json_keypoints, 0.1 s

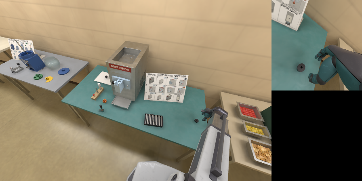R 673 -199 92, -13 2 -99, 98 -11 -13, 54, tips 15 13 122, 23 82 123, 7 82 122, -8 31 78, -18 32 70. Base. Head 21 48. Camera 27 199 962, 62 24 -75, 36 -93 0
{"arm": {"points": [688.5, -201.6, 211.0, 635.9, -194.9, 97.1, 709.2, -203.2, 87.1], "thumb": [15.0, 13.0, 122.2], "index": [23.5, 82.4, 122.6], "middle": [6.8, 82.5, 122.3], "ring": [-8.4, 31.1, 77.9], "little": [-17.9, 31.9, 69.8]}, "base": [0.0, 0.0, 0.000], "head": [0.370, 0.846]}

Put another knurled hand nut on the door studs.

{"arm": {"points": [686.4, -194.7, 200.2, 634.4, -188.0, 86.2, 706.4, -196.1, 76.4], "thumb": [15.0, 14.0, 122.1], "index": [23.5, 80.4, 123.6], "ring": [-9.0, 31.2, 76.7], "little": [-17.4, 32.5, 69.6]}}
